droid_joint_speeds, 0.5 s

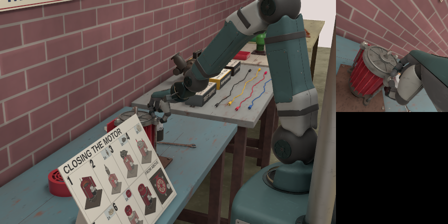R joints 14 9 130 -9 8, 559 -104 186, 25 3 -97, 91 -34 23, 3, tips 14 33 107, 18 58 109, 6 45 62. Torso joints 569. Base. Camera -237 1032 720, 52 -79 -34, -83 -56 2

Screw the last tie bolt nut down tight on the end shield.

[0.01, 0.00, 0.00, 0.00, 0.00, 0.86, -0.011, -0.049, 0.023, -0.010, 0.052, 0.022, 0.000, -0.002, 0.008, 0.000, 0.000, 0.000, 0.002]
